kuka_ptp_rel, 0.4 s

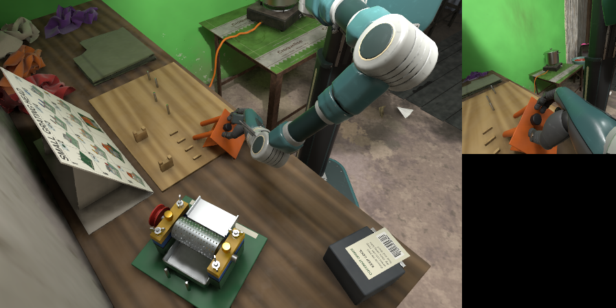R joints 101 -6 147 113 2 51 17, 180 -405 890, -44 -63 -64, -88 45 16, 38, tips 15 20 124, 23 73 125, 6 74 125, -10 40 66, -21 39 59. Torso joints 707. Base. Camera 837 -440 1556, -64 4 -77, 8 100 -2

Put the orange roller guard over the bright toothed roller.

PTP_REL {A1 -0.04, A2 0.63, A3 0.34, A4 -0.09, A5 -0.75, A6 -0.30, A7 0.66}
GRIP(38.1)
